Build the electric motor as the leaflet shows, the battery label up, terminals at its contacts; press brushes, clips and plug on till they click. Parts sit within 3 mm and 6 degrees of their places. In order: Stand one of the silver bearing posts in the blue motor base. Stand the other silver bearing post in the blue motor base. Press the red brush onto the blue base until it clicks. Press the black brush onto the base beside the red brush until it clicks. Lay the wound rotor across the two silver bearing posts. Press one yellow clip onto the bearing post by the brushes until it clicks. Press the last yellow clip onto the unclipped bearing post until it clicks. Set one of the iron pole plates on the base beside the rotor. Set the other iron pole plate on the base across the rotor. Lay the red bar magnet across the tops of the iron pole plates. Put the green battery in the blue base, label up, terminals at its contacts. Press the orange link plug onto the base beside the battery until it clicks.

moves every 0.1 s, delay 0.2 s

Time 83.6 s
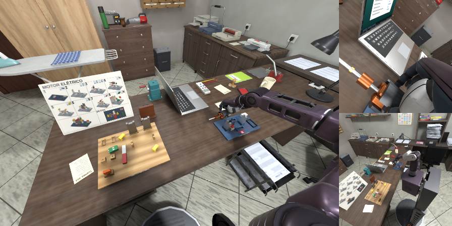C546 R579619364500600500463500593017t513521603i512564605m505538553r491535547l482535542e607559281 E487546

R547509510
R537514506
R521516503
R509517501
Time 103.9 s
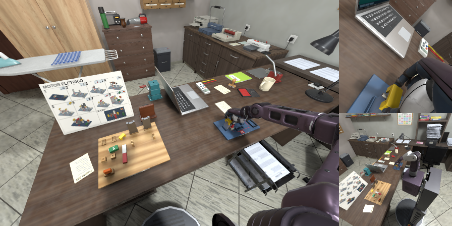C546 R585634363499600501467499594018t511519604i513560605m505538553r491536547l481535543e606559285 E487546

R499509499
R499505499
R500500499
R500496499
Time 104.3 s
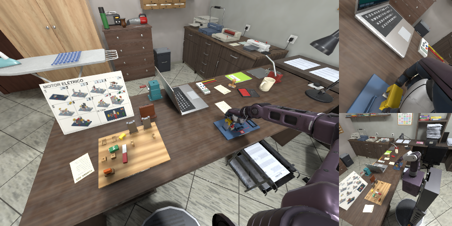C546 R585634363499600501467499594018t511518604i513560605m505538553r491536547l481535543e606559285 E487546

hold
R498498499t505538484
R498499499
hold
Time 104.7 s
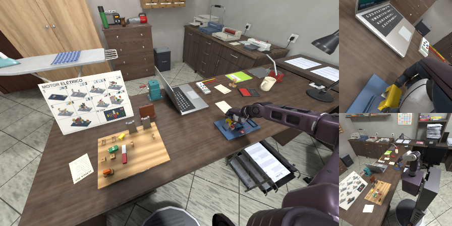C546 R585633362499600500466500594018t512518604i514560605m505538553r491536547l481535543e606558283 E487546

hold
Rt502521494i502480494
R499498499t501500500i500499500
R499497499t500498500i500502500
Rt500496500i500504500
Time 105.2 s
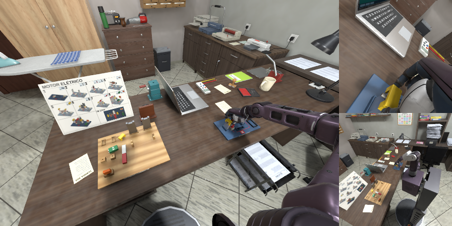C546 R585633362499600500466500594019t512517604i513560605m505538553r491536547l481535543e606559283 E487546

R499497499t500490499i500509500m500499502r500500501l500500501
R499496499t501491500i500510500m500499506r500499504l500500503
R499492499t501495500i500505500m500498506r500499503l500499503
R497487499t501500501i499500500m500499506r500498505l501498505
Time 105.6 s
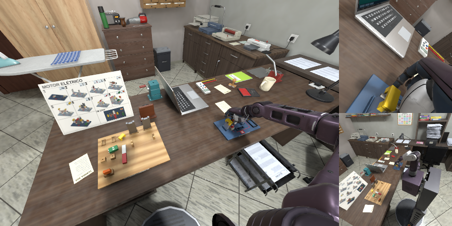C546 R585632362499600500467500594031t512509604i513569605m505537555r491536548l481535544e606558283 E487546

R490484499500502500500t500502500m500500504r500500503l501498503
R481486500500504500500t500502500m500501503r500501503l500500502
R467492500500506499500r500500502l500500501
R454498500500508499500r500499502l500500501
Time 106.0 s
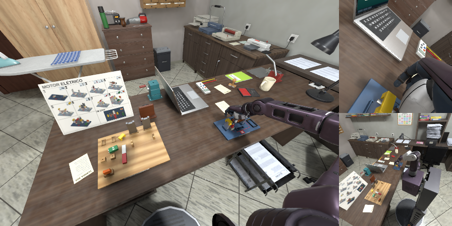C546 R582627362499600500469500595031t513509604i512569605m505536561r491535553l482533548e607557282 E487546

R445503500500510500500m500500501l501499502
R441506501500513500500l501500501
R441508501500515500500
R441509500500515500500
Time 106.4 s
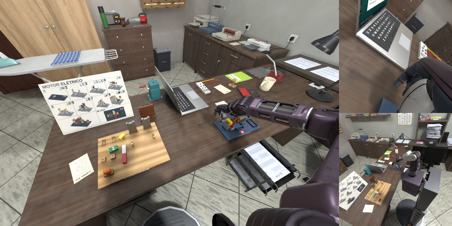C546 R562628362500600499482501598030t513510604i512569605m505537562r491534555l482533550e602557289 E487546

R441509500500515500500
R441509500500515500500e460509537
R442508500501514500500e457506535
R442508500501513500500
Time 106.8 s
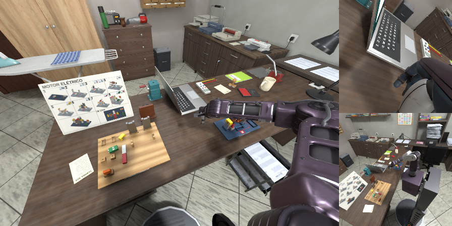C546 R539632362500600499503501600030t513510604i512569605m505537563r491534555l482533550e589560303 E487546

R447507500500511500500
R453506500500509500500
R466504500500506500500
R476502499500503500500
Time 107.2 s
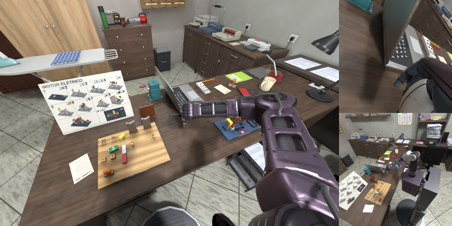C546 R518635363500600499518500598030t513510604i512569605m505537563r491534555l482533550e571564314 E487546

R488500499
hold
hold
hold
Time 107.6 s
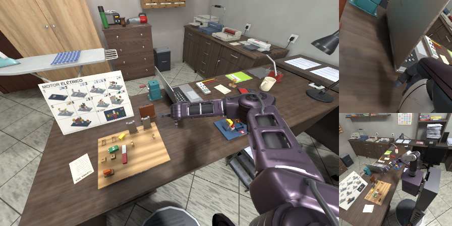C546 R511636363500600499521501598030t513510604i512569605m505537563r491534555l482533550e565566316 E487546

hold
hold
R500500499
hold
hold
R500499499
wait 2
B499504500
B498514500
B495529500
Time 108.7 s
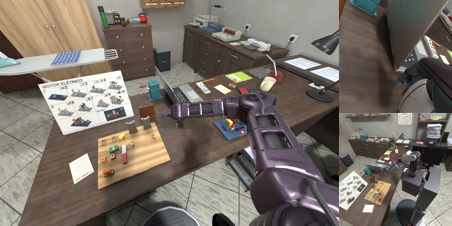C546 R512636363500600499521501598030t513510604i512569605m505537563r491534555l482533550e565566316 E487546

B492543500
B490553500
B490559499
B490559499
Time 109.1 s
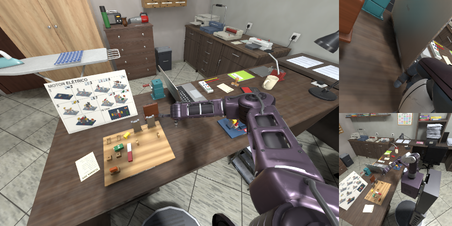C546 R511636362500600499521501598030t513510604i512569605m505537563r491534555l482533550e561566315 E487546

B491554500
B492546500
B494534500
B496520500
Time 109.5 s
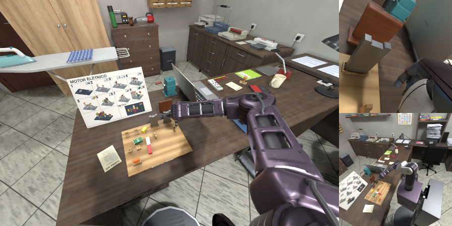C546 R512635363500600499521500598030t513510604i512569605m505537563r491534555l482533550e566566316 E487546

hold
hold
hold
hold
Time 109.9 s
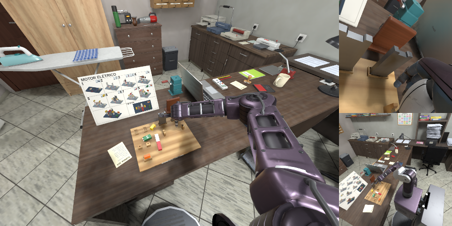C546 R512635363500600499521500598030t513510604i512569605m505537563r491534555l482533550e567566317 E487546

hold
R490496495500502500500e491494504
R482495492500504500500e483489507
R470494486501508500500e468485511
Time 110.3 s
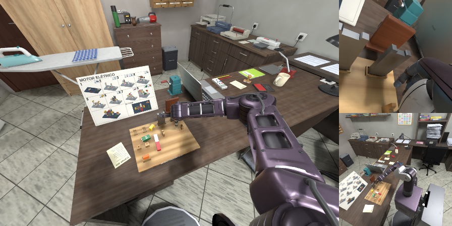C546 R512636363500600499521501598030t513510604i512569605m505537563r491534555l482533550e565565317 E487546

R461494481501510500500e456482512
R452493480500510500500e445476511
R448494483499509501500
R447497488499508500500
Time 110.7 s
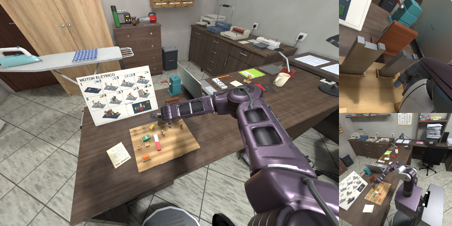C546 R499634357500600500532500595030t513510604i512569605m505537563r491534555l482533550e548558321 E487546

R450500494500507499500
R459503507500506499500
R470505519500506499500e451491492
R483507524500505499500
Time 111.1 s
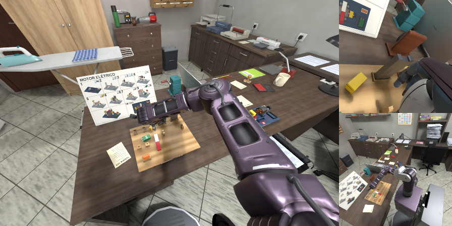C546 R479633353500600499542501591030t513510604i512569605m505537563r491534555l482533550e528561320 E487546

R492506523502504500500
R498512512
R501513505
R500509500
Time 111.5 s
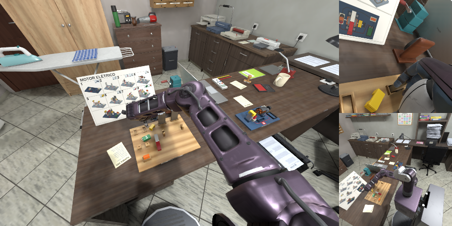C546 R473636362501600499548500588030t513510604i512569605m505537563r491534555l482533550e517561318 E487546

hold
hold
hold
hold
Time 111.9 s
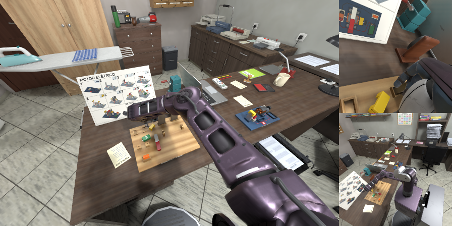C546 R473639363500600500548500588030t513510604i512569605m505537563r491534555l482533550e517563318 E487546

R501505500
R502512500
R502517499
R501517499
R500514499500501501500
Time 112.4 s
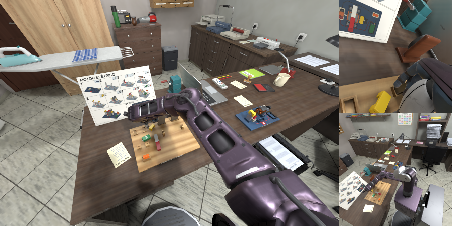C546 R474642363501600500548500588030t513510604i512569605m505537563r491534555l482533550e516566317 E487546

R499512499
R499507499
hold
hold
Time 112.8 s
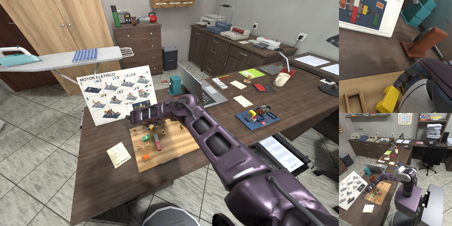C546 R473648363500600499548501588030t513510604i512569605m505537563r491534555l482533550e515570316 E487546

hold
Rt500505500i500495500
hold
Rt500505500i500495500
Rt500504500i500495500
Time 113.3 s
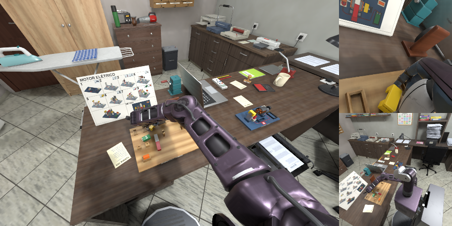C546 R473648363500600500548501588026t513513604i512565605m505537563r491534555l482533550e515570316 E487546

Rt500504500i500495500
Ri500494500
Rt500502500i501497500
Rt500509499i501490498m500500498r500500499l500500499
Rt501516497i502484496m500500497r500500497l500500498
Rt501518496i502482495
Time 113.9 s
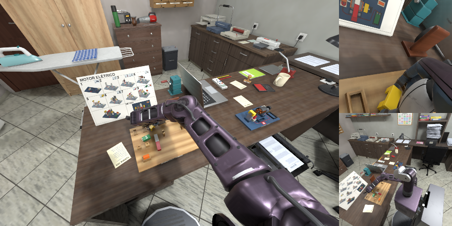C546 R473648363500600500548501588021t513515604i512561606m505537563r491534555l482533550e515570316 E487546

R500495499t502520495i503481495m500500497l501500498
R500487499500499500500m500500497r500500498l501500498
R502479494501498500500r500500498
R506474485501496500500m500500497r500500498l500500498e517472508
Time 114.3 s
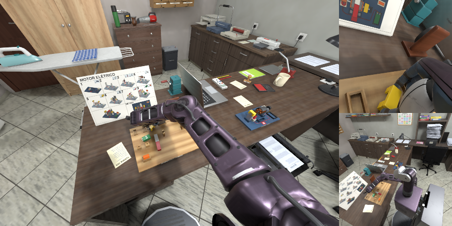C546 R474647363500600500548501588019t513517604i513560605m505537559r491534552l482533547e516568317 E487546

R516474480502493500500e528466509
R528477479502489499500m500500498r500500498l500500498
R539481485501487499500m500500498r500501498
R546484496500486499500
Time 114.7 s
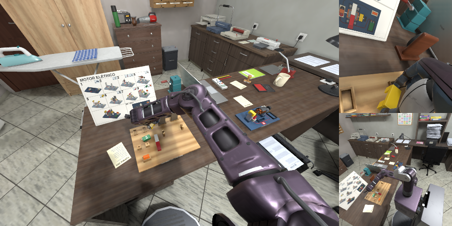C546 R478638358499600502542499591018t513517604i514560606m505537556r492533550l482533545e527558320 E487546

R550486508500485499500
R551488514499485499500m500501498r500501499l500501499e560491495
R550491516499485499500e564503490
R550492516499486499500e564510485
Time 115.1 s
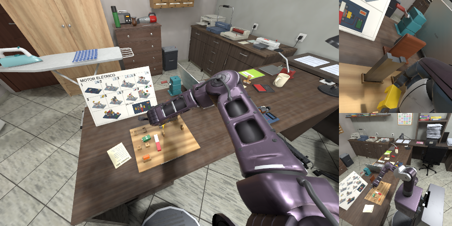C546 R496632358500600503522497597018t513517604i514560606m505537554r492534549l482533544e549551321 E487546

R551492515499486499500e559507481
R552493513499486499500t503519495r500501499l500501499e553503478
R551492514500486500500e548502476
R550490515500488500500
